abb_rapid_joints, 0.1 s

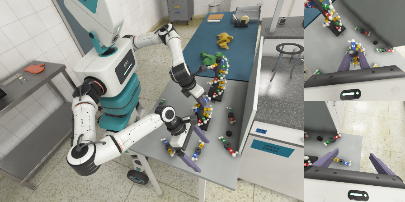R joints 91 60 -96 113 -122 72 69, 552 -292 112, 52 -9 -85, -17 -99 0, 128. L joints 106 -10 -104 66 -90 93 118, 527 -34 164, 29 29 -91, 71 -71 0, 29. Torso joints 383. Base. Camera 575 -639 780, -34 65 -68, 94 29 -20
T_ROB_R: MoveAbsJ [90.5,59.7,-95.6,113.3,-121.7,71.9,69.5], vmax, fine, tool0;
T_ROB_R: g_MoveTo 127.6;
T_ROB_L: MoveAbsJ [106.1,-9.7,-104.2,65.6,-89.6,92.9,117.8], vmax, fine, tool0;
T_ROB_L: g_MoveTo 28.6;
Set_torso [382.9];
Set_base [0.0,0.0,0.0];

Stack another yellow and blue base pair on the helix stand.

T_ROB_L: MoveAbsJ [104.0,-9.7,-105.6,66.3,-90.9,90.9,119.1], vmax, fine, tool0;
T_ROB_L: g_MoveTo 20.0;
Set_base [-0.2,0.0,0.0];
